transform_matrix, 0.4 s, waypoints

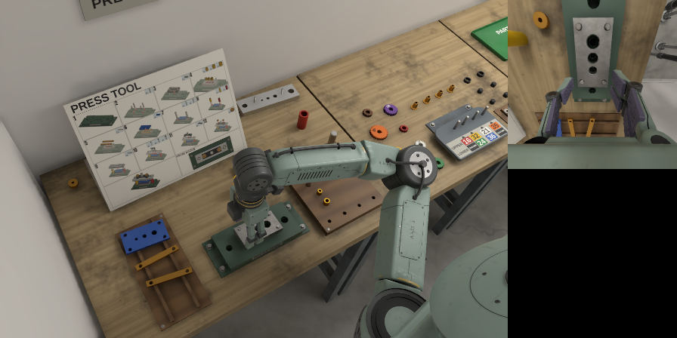R 611 30 946, 0 0 -100, -99 16 0, 63. Base. Camera 250 397 1931, 40 -41 -82, -65 -76 6
matrix: -0.158 -0.988 0.002 0.611 -0.988 0.158 -0.001 0.030 0.001 -0.002 -1.000 0.946; gripper: 0.063
base: 0.000 0.000 0.000

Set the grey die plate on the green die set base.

matrix: -0.158 -0.988 0.002 0.611 -0.988 0.158 0.000 0.030 0.000 -0.002 -1.000 0.946; gripper: 0.010
